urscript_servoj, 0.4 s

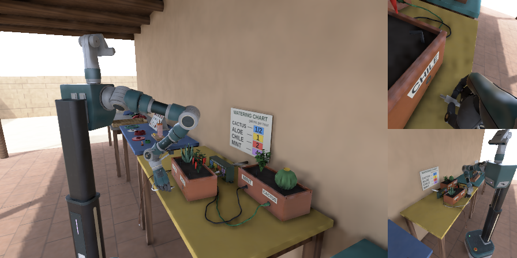R joints 50 71 -127 126 -153 78 53, 171 -347 30, 39 -9 -92, -73 -63 -25, 1, tips 18 34 106, 19 56 108, 7 44 63, -10 42 56, -22 42 51. Torso joints 891. Base. Camera -773 -872 626, 91 36 -23, 37 -93 -1
servoj([0.8768, 1.2323, -2.2106, 2.1914, -2.6779, 1.3539, 0.9316])
rq_move(252)
set_thumb([0.018, 0.034, 0.106])
set_index([0.019, 0.056, 0.108])
set_middle([0.007, 0.044, 0.063])
set_ring([-0.010, 0.042, 0.056])
set_little([-0.022, 0.042, 0.051])
set_torso([0.891])
set_base([0.000, 0.000, 0.0000])

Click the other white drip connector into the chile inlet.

servoj([0.8983, 1.3303, -2.2079, 2.1463, -2.6851, 1.2606, 0.8193])
rq_move(255)
set_thumb([0.020, 0.049, 0.098])
set_index([0.022, 0.041, 0.097])
set_little([-0.021, 0.041, 0.051])
set_base([0.000, 0.000, -0.0001])
